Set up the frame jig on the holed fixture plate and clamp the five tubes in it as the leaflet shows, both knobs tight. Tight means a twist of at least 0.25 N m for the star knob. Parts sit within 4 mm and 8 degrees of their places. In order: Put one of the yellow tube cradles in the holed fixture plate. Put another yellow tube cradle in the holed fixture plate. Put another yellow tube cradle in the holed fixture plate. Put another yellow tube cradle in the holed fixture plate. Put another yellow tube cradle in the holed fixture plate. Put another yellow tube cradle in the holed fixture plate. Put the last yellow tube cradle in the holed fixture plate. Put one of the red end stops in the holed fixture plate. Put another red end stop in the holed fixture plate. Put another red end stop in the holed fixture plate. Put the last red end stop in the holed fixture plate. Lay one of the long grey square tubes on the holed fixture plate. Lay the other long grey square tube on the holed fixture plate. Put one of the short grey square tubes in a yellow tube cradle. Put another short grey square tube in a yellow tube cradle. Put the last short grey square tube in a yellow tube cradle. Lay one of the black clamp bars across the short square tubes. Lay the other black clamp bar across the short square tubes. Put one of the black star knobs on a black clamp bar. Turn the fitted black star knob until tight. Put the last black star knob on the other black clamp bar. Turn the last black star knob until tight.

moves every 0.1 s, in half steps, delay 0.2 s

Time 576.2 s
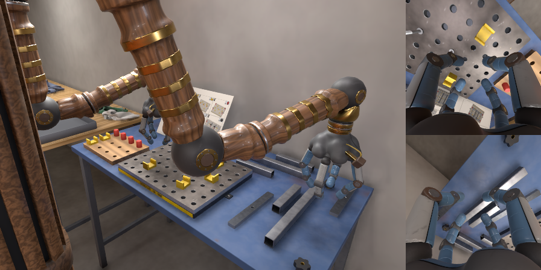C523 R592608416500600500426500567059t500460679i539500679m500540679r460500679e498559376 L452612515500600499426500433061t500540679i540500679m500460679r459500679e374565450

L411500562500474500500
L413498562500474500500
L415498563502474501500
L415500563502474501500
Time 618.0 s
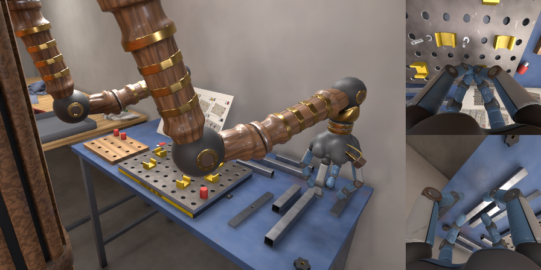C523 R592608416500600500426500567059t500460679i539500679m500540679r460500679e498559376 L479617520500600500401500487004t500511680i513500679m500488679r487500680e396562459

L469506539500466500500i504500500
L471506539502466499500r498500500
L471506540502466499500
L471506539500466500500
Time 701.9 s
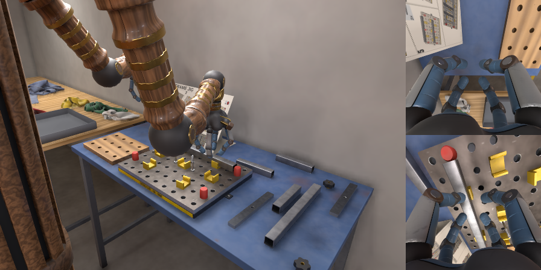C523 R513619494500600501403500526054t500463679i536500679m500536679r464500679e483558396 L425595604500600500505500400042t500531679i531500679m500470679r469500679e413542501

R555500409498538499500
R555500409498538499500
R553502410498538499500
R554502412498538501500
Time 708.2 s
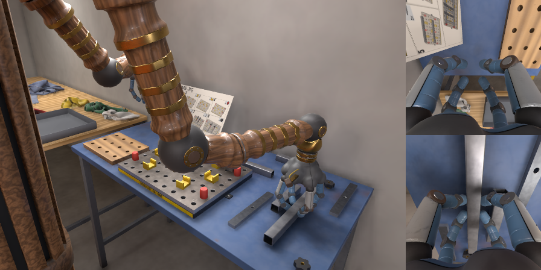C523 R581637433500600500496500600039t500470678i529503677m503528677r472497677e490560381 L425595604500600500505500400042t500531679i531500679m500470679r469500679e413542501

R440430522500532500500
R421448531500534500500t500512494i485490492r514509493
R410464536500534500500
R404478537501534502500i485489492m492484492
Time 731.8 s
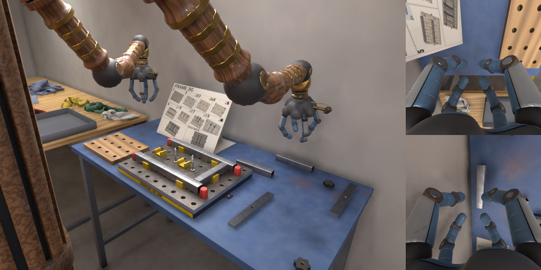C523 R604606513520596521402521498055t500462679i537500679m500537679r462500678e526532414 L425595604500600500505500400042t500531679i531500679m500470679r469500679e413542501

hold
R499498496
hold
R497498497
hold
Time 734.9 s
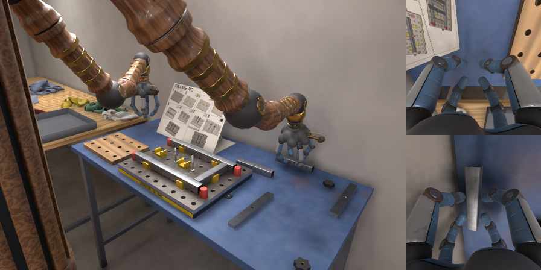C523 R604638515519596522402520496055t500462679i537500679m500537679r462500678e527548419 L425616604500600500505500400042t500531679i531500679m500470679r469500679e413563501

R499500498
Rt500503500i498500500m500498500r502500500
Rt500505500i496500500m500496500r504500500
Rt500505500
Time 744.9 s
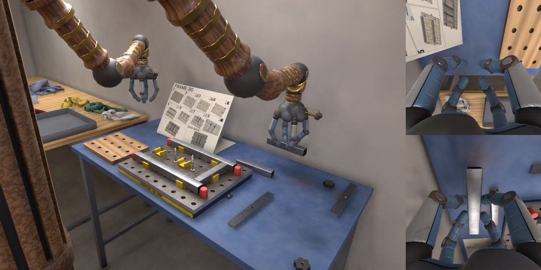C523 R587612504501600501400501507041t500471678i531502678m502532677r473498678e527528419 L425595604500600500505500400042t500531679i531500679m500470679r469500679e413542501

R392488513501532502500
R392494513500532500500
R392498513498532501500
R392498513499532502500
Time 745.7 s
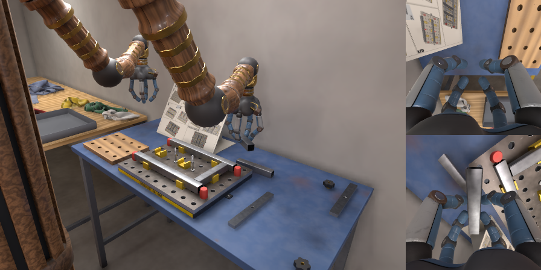C523 R542609510501600501415500553041t500471678i531502678m502532677r473498678e503546413 L425595604500600500505500400042t500531679i531500679m500470679r469500679e413542501

R394496513501532502500
R393496511499532502500
R393498511499534502500
R394498513501534502500
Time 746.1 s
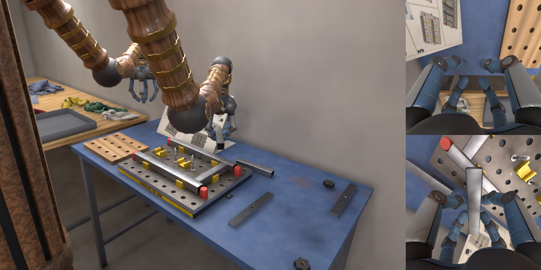C523 R517608513501600501431500573041t500471678i531502678m502532677r473498678e492550412 L424595604500600500505500400042t500531679i531500679m500470679r469500679e413542501

R394498513500532500500
R394496513500532500500
R393498511501532502500
R393500511502532501500
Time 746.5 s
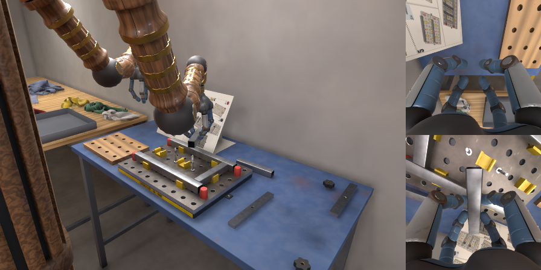C523 R493609517501600500453501588041t500471678i531502678m502532677r473498678e483552413 L424595604500600500505500400042t500531679i531500679m500470679r469500679e413542501

R395504511502532501500
R397510510501530502500
R410516511501528502500
R428524508501524502500
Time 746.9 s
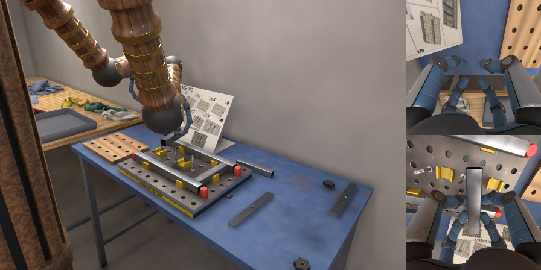C523 R467611520501600500479500598041t500471678i531502678m502532677r473498678e474552416 L424595604500600500505500400042t500531679i531500679m500470679r469500679e413542501

R453528504501518502500
R477526500502512501500
R491516498502506501500
hold
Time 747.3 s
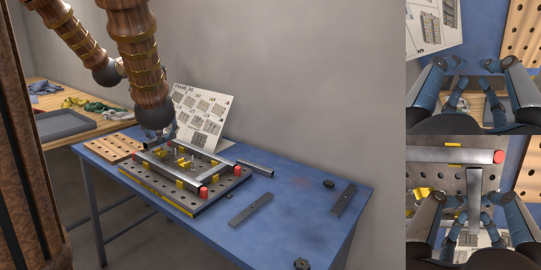C523 R455616522501600500493500600041t500471678i531502678m502532677r473498678e470551418 L424595604500600500505500400042t500531679i531500679m500470679r469500679e414542501

hold
hold
hold
hold
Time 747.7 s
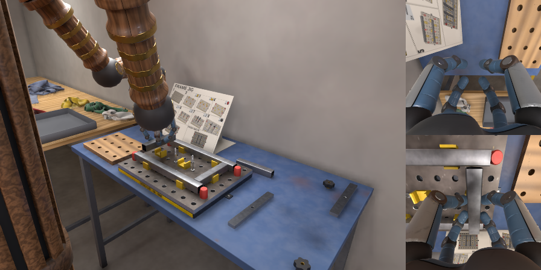C523 R455618522500600500495500600041t500471678i531502678m502532677r473498678e469551418 L424595604500600500505500400042t500531679i531500679m500470679r469500679e414542501

R501496498
hold
R501496498
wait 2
R501502496495502503500
R502506493490502509500
R503506495492502508500
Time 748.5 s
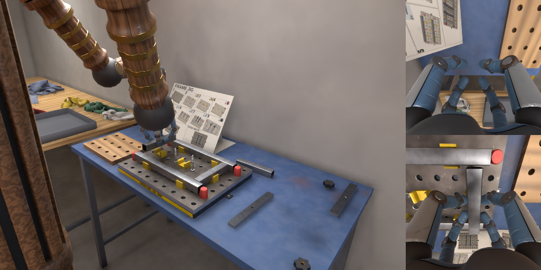C523 R455618522500600500495500600041t500471678i531502678m502532677r473498678e469551418 L424595604500600500505500400042t500531679i531500679m500470679r469500679e414542501

R503506497
R504502501498500501500
R505500503
R502500501503500497500
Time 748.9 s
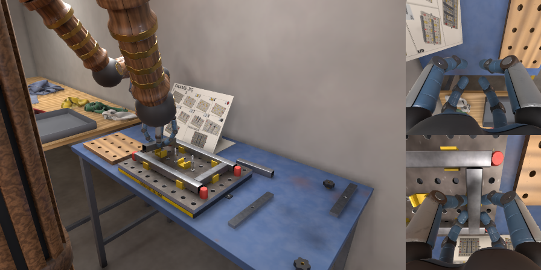C523 R456620522495600495496505600041t500471678i531502678m502532677r473498678e470550421 L425595604500600500505500400042t500531679i531500679m500470679r469500679e414542501

R499504496509500494500
R498508492509500494500
R498510492507500494500
R498514494505500497500
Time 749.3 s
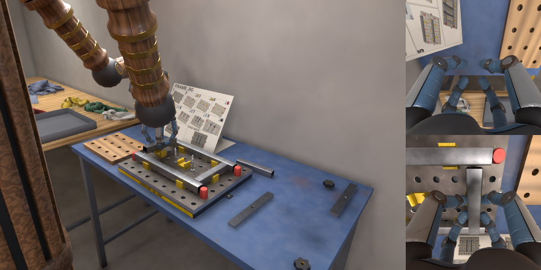C523 R456622522498600498496502600041t500471678i531502678m502532677r473498678e470550420 L424595604500600500505500400042t500531679i531500679m500470679r469500679e413542501

R497518497
R499516496
R499512496
R499504496
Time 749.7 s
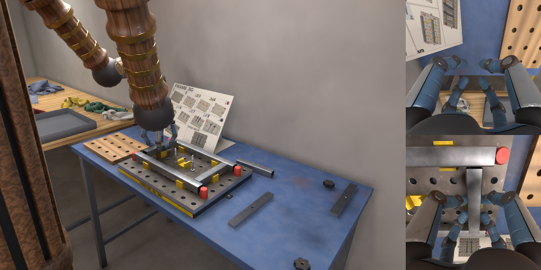C523 R456626522500600500496500600041t500471678i531502678m502532677r473498678e469551418 L424595604500600500505500400042t500531679i531500679m500470679r469500679e414542501

hold
hold
R499500496t500507497i492493497m496492497r507504497
Rt500502499i497497499m498497499r502502499
Rt500499500i501500500m500501500r499500500
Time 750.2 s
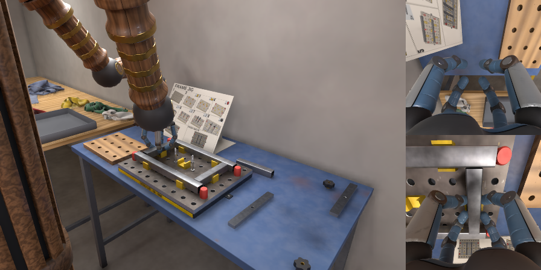C523 R455627522500600500496500600041t500471678i531502678m502532677r473498677e469551418 L424595604500600500505500400042t500531679i531500679m500470679r469500679e414542501

Rt500499500m499501500r498500500
Rt500498500i501499500m499502500
Rt500498500i502499500m499502500r497500501
R501498498t500493500i506499500m499506500r491501501
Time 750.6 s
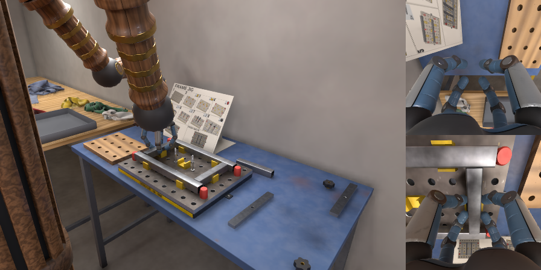C523 R455627522500600500496500600045t500470678i533503678m503534678r472498677e469552418 L424595604500600500505500400042t500531679i531500679m500470679r469500679e414542501

Rt500492500i508498500m498507500r487502502
Ri505498501m498505501r488502502
Rt500497501i501499501m499501501r495501501
Ri499499500
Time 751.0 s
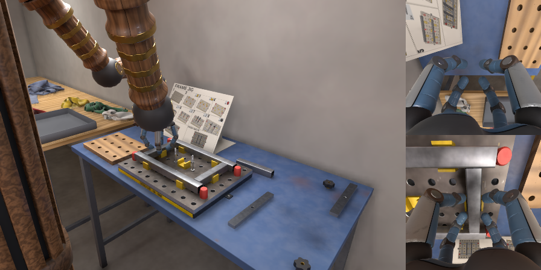C523 R455627522500600500496500600056t500463678i538502678m502539678r465499678e469552418 L424595604500600500505500400042t500531679i531500679m500470679r469500679e414542501

Rr501500500
R499494496
R499482496
R501470498
R514458496500508500500
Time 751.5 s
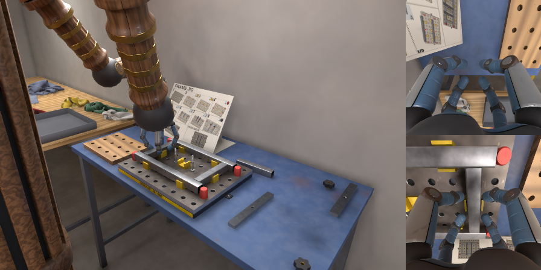C523 R455626522500600500496500600060t500460679i539500679m501540679r460500679e469552417 L424595604500600500505500400042t500531679i531500679m500470679r469500679e414542501

R529452492500518500500
R555458488498528501500
R578468484498534501500
R590478481500534500500
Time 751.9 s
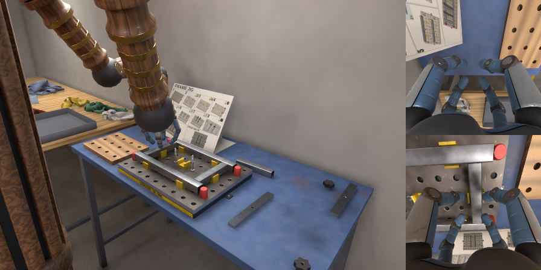C523 R459618521500600501503499600060t500460679i539500679m501540679r460500679e470552417 L424595604500600500505500400042t500531679i531500679m500470679r469500679e414542501

R592488480500534500500
R593492482499536498500i501500500
R593496482499536498500
R593498482500534500500
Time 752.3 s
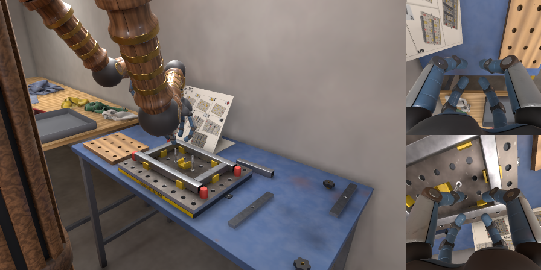C523 R477613518499600501529500596060t500460679i539500679m501540679r460500679e474553413 L425595604500600500505500400042t500531679i531500679m500470679r469500679e414542501

R594498482500534500500
R594498482499536498500
R594498480499536498500
R594498480499534498500
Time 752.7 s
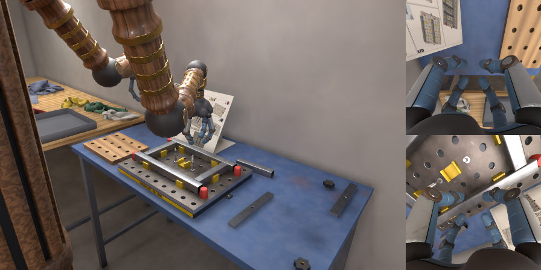C523 R501613514500600500557500582060t500460679i540500679m501540679r460500679e480553412 L424595604500600500505500400042t500531679i531500679m500470679r469500679e413542501

R593498482500534500500
R593498482500536500500
R594500482499536498500
R594502482499534498500
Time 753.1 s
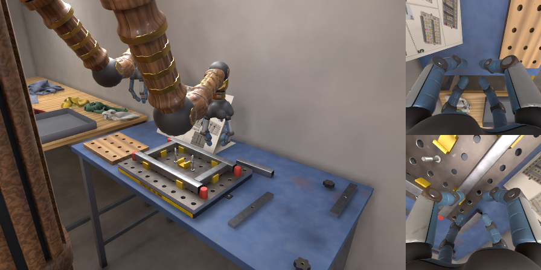C523 R520613511499600500575500566060t500460679i540500679m501540679r460500679e484552413 L424595604500600500505500400042t500531679i531500679m500470679r469500679e413542501

R592506480499534498500
R590514481501536498500
R588522481501536498500
R572536483500532500500
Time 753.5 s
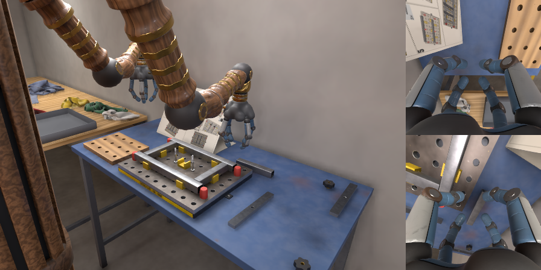C523 R541614508499600499590501544060t500460679i540500679m501540679r460500679e491549416 L424595604500600500505500400042t500531679i531500679m500470679r469500679e413542501

R557546487502530499500
R533544491501522498500
R513534493501514498500
R501518498501508498500
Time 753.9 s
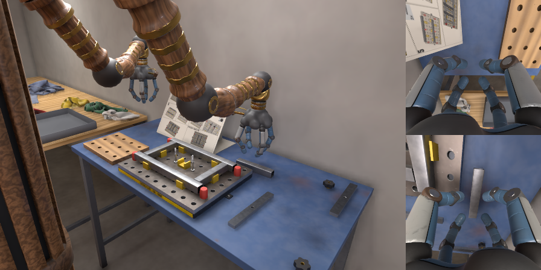C523 R557622505499600500598501519060t500460679i540500679m501540679r460500679e498545419 L425595604500600500505500400042t500531679i531500679m500470679r469500679e413542501

hold
hold
R499498496
R499500496
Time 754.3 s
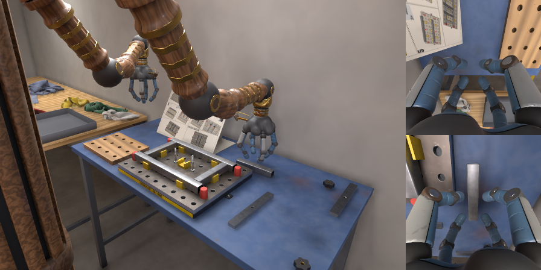C523 R559627504500600500599500511060t500460679i540500679m501540679r460500679e498544420 L424595604500600500505500400042t500531679i531500679m500470679r469500679e413542501

R499512496
R498528499
R498536499
R497538497
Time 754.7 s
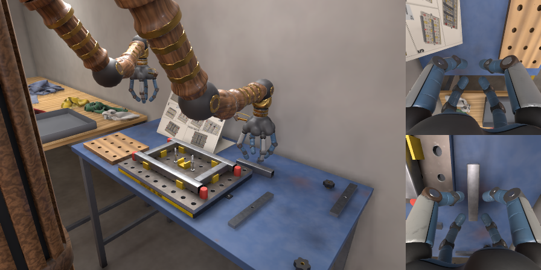C523 R559629504500600500599500512060t500460679i540500679m501540679r460500679e498544420 L424595604500600500505500400042t500531679i531500679m500470679r469500679e413542501

R497534497
R499526496
R499514496
hold
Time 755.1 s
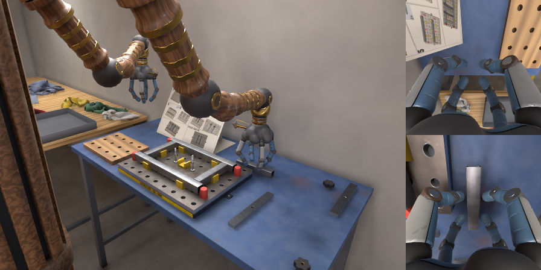C523 R559638505500600500599500512060t500460679i540500679m501540679r460500679e499542422 L424595604500600500505500400042t500531679i531500679m500470679r469500679e413542501

hold
Rt500503500i498500500m499497500r502500500
Rt500506500i495500500m499495500r504500500
Rm500495500r505500500
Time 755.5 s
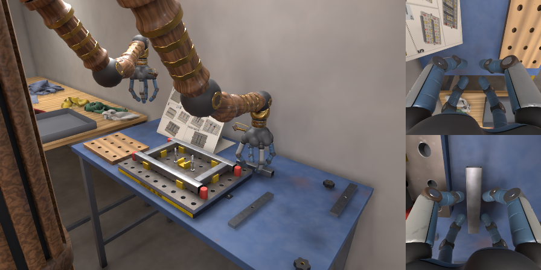C523 R558639504500600500599500512060t500460679i540500679m501540679r460500679e499543422 L424595604500600500505500400042t500531679i531500679m500470679r469500679e413542501

Rt500506500i495500500m500495500r505500500
Rt500505500i495500500m500495500r505500500
Rt500505500i495500500m500495500r505500500
Rt500500499i501500500m500499500r505500500
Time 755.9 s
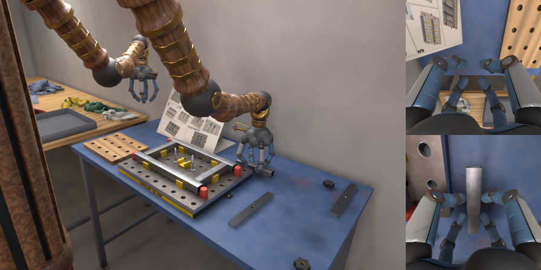C523 R558639505500600500599500512049t500466679i535500679m500535679r465500679e499543422 L424595604500600500505500400042t500531679i531500679m500470679r469500679e413542501

Rt500504498i496500498m500495498r503500498
Rt500508496i490499495m499490495r508501496
Rt500511496i484499494m499484493r512501494
R499494498t500511496i485498494r512501495
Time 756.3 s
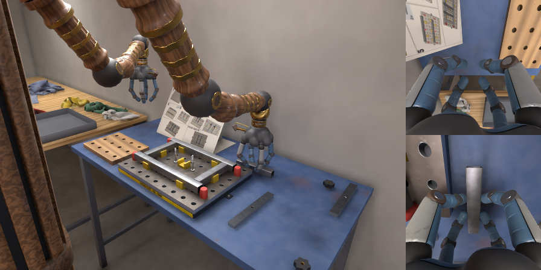C523 R558639504500600500599500512045t500469679i534501679m501533679r469499679e499543421 L424595604500600500505500400042t500531679i531500679m500470679r469500679e413542501

R499482498r512502495
R499464496500496500500t500509496i487495494m497488495r511504495
R495446495500484500500m496489495
R491430496500472500500i487494494
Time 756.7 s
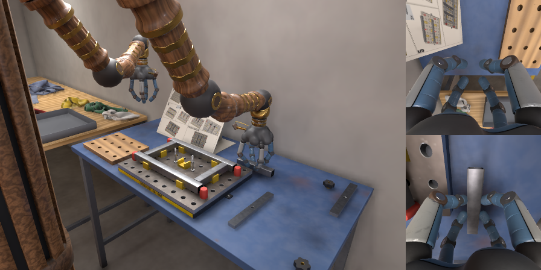C523 R558637505500600500599500512039t500471679i531503678m502529678r471498677e499543421 L425595604500600500505500400042t500531679i531500679m500470679r469500679e413542501

R480422495500466500500
R469422493500462500500
R453430494498462501500i487493494m495489495r511506495
R440442493498462501500
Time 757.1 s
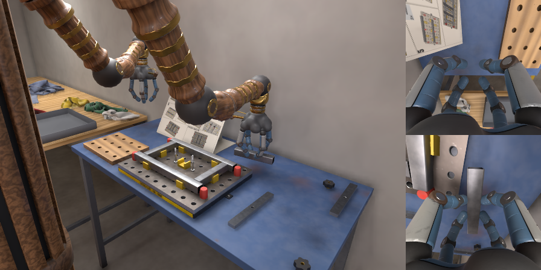C523 R554620504501600501593499537039t500471679i531503678m502529678r471498677e495547416 L424595604500600500505500400042t500531679i531500679m500470679r469500679e413542501

R430454491498462501500
R423466489498462501500i487492494m494489495
R418478488499462502500
R416486489499462502500i487491494r511507495
